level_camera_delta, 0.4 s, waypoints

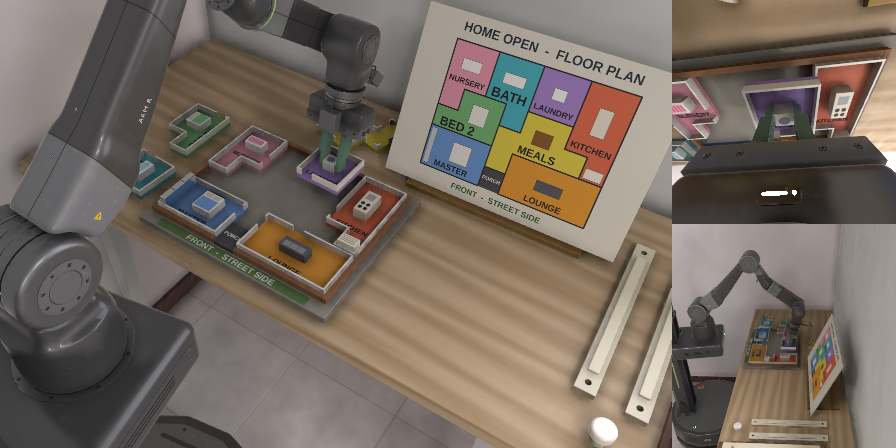R 6 763 896, -14 97 -18, 82 1 -57, 24. Base. Camera 842, 1 72 69, 100 -2 0

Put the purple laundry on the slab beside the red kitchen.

R503511500499499500494 B500500500
